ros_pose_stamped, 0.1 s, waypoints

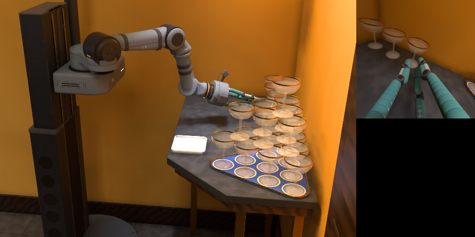R 695 235 78, 92 28 -28, 38 -40 83, 25. Base. Camera 672 -1604 801, -15 90 -40, 99 17 1
pose: {position: {x: 0.6951, y: 0.2348, z: 0.0778}, orientation: {x: 0.625, y: 0.500, z: 0.558, w: 0.219}}
gripper: {position: 0.0252}
base: {forward: 0.0000, left: 0.0000, turn_left: 0.000}

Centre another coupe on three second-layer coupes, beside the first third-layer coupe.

pose: {position: {x: 0.7477, y: 0.2510, z: 0.0507}, orientation: {x: 0.625, y: 0.501, z: 0.558, w: 0.219}}
